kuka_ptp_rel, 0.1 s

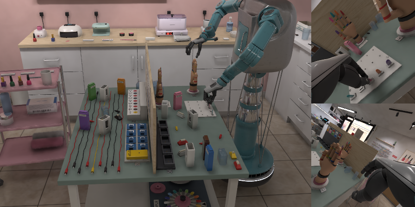R joints 49 75 -90 129 -24 -25 101, 385 -196 207, 28 36 -89, 84 36 41, 58, tips 15 10 124, 21 83 125, 4 83 125. L joints 62 51 -121 115 -3 -61 111, 344 230 44, 0 0 -100, -100 -1 0, 0, tips 15 -38 125, 17 -51 125, 6 -43 73. Torso joints 418. Base. Camera 765 1960 921, -5 -89 -45, -100 5 0

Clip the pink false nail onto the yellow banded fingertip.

R: PTP_REL {A1 -0.03, A2 0.02, A3 0.01, A4 0.01, A5 -0.05, A6 0.01, A7 0.04}
R: GRIP(58.5)
L: PTP_REL {A1 0.66, A2 0.51, A3 0.21, A4 1.48, A5 0.74, A6 -0.80, A7 -0.73}
L: GRIP(0.3)
